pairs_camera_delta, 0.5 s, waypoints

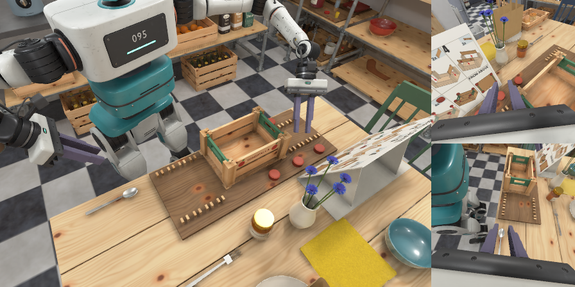R -331 33 697, 48 30 82, 52 66 -54, 27. L 293 -48 851, -4 99 10, -100 -4 1, 27. Base. Camera 801, 1 -64 -77

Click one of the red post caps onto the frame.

R: position x=+0 y=+0 z=+0 | L: position x=+23 y=+67 z=+46 rotation rx=-0.8 ry=+7.4 rz=+8.7 grip=+27 | base forward=+0 left=+0 turn_left=+0.0
